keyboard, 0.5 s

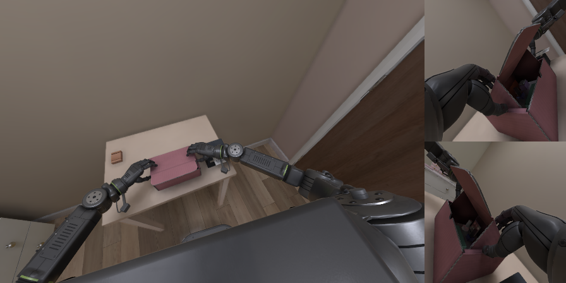R -86 580 329, -63 77 6, -75 -62 23, 45, tips 13 11 104, 19 70 105, 4 68 106, -11 68 102, -23 70 92. L -263 579 259, 41 78 48, -38 62 -68, 44, tips 12 -12 105, 18 -69 105, 4 -68 105, -10 -68 102, -23 -70 92. Base. Head -15 54. Camera 1472, 0 81 59, 100 0 0

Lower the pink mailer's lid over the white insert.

R> d3 f11 s2 i11 q2 l4 x3 index 0 -2 -1 L> a1 f12 s4 i6 e2 j11 x1 thumb 0 2 0 index -1 2 -1
